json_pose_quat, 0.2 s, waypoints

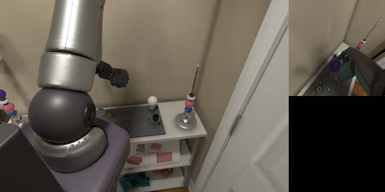R 522 113 267, 33 27 -90, 62 -78 0, 26, tips 15 18 124, 15 74 126, 6 45 63, -10 42 56, -22 42 51. Base. Camera -117 -219 765, 74 23 -64, 30 -95 0
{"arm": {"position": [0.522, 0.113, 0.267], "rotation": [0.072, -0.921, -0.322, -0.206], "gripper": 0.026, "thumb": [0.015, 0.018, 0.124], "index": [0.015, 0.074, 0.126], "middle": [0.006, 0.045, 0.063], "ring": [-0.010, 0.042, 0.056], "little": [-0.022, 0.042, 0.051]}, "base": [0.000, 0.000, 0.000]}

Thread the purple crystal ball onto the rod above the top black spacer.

{"arm": {"position": [0.535, 0.054, 0.314], "rotation": [0.058, -0.941, -0.261, -0.210], "gripper": 0.011, "thumb": [0.016, 0.033, 0.121], "index": [0.017, 0.058, 0.123], "ring": [-0.011, 0.043, 0.056], "little": [-0.021, 0.042, 0.051]}}
